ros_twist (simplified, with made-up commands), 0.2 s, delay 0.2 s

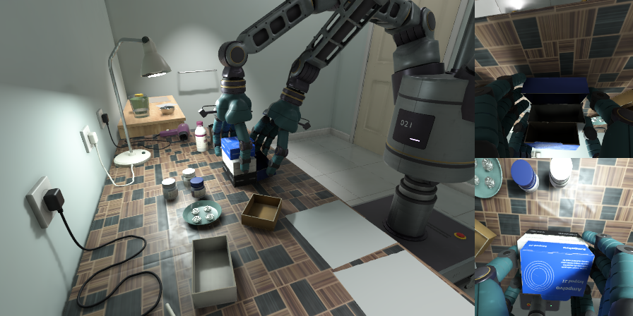R 917 -109 89, 3 0 -100, 7 -100 0, 145, tips 0 -91 231, 37 77 235, 0 82 234, -37 79 234. L 799 -103 58, 40 -9 -91, 12 99 -4, 144, tips 0 90 231, 37 -77 235, 0 -82 234, -37 -77 235. Camera 1160 661 453, -28 -86 -42, -94 33 -4

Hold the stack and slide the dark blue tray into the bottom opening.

right_twist: {linear: {x: 0.000, y: -0.001, z: -0.001}, angular: {x: 0.00, y: 0.00, z: 0.00}}
right_gripper: {position: 0.129}
right_thumb: {thumb_x: 0.000, thumb_y: 0.000, thumb_z: 0.000}
right_index: {index_x: 0.000, index_y: 0.000, index_z: 0.000}
right_middle: {middle_x: 0.000, middle_y: 0.000, middle_z: 0.000}
right_ring: {ring_x: 0.000, ring_y: 0.000, ring_z: 0.000}
left_twist: {linear: {x: 0.025, y: -0.014, z: -0.021}, angular: {x: 0.02, y: -0.28, z: 0.16}}
left_gripper: {position: 0.130}
left_thumb: {thumb_x: 0.000, thumb_y: 0.000, thumb_z: 0.000}
left_index: {index_x: 0.000, index_y: 0.000, index_z: 0.000}
left_middle: {middle_x: 0.000, middle_y: 0.000, middle_z: 0.000}
left_ring: {ring_x: 0.000, ring_y: 0.000, ring_z: 0.000}
